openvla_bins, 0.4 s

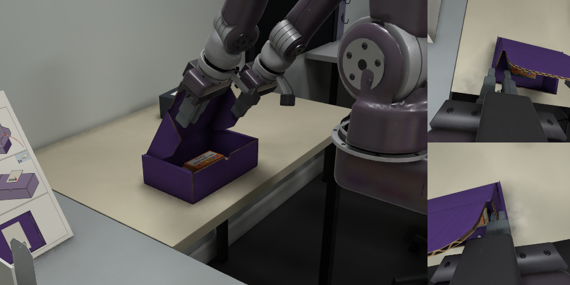R 60 -76 1174, -42 61 67, 67 -28 68, 2. L -52 -51 996, -40 64 65, 62 -34 71, 16. Base. Camera 543, -1 -92 -40

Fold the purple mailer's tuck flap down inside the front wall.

128 128 129 128 128 128 0 140 101 112 112 139 115 44 128 128 128
